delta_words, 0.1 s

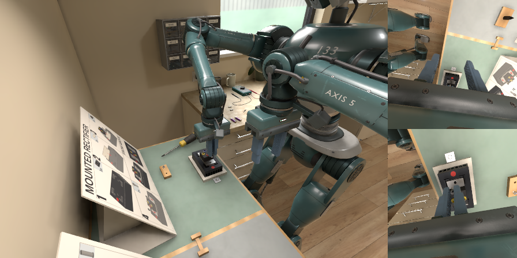R 44 434 526, 1 100 1, -92 1 -38, 8. L 160 305 354, 0 100 -1, -92 -1 -40, 51. Base. Camera 528, -3 54 84, 100 5 0

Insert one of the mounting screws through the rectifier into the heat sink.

R right 1 down 8 tipaway 0 close 2 L right 0 B500500500
